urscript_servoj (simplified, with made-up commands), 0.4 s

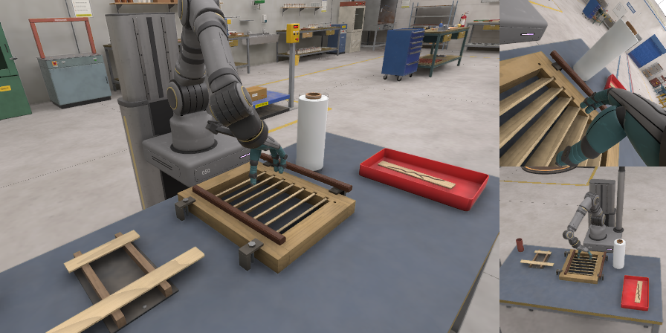R joints 6 23 -17 106 42 74 -133, 417 -37 88, 0 -1 -100, -1 100 -1, 73, tips 12 -4 104, 20 82 105, 6 82 105. Torso joints 449. Base. Camera 859 -496 420, -66 61 -44, 69 72 -3
servoj([0.1081, 0.4051, -0.3011, 1.8454, 0.7307, 1.2954, -2.3269])
rq_move(24)
set_thumb([0.012, -0.004, 0.104])
set_index([0.020, 0.082, 0.105])
set_middle([0.006, 0.082, 0.105])
set_torso([0.449])
set_base([0.000, 0.000, 0.0000])

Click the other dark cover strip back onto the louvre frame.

servoj([-0.0564, 0.3157, -0.1877, 1.9642, 0.7926, 1.1189, -2.1546])
set_base([0.000, 0.000, 0.0001])
